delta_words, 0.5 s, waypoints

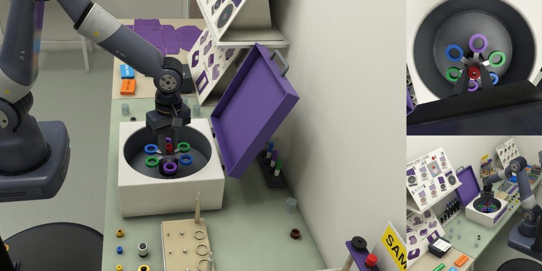R -60 662 802, -1 100 0, -82 -1 -57, 25. Base. Camera 792, 3 61 79, 100 -6 0

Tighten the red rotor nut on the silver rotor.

R right 1 away 1 cw 64 close 8 B500500500
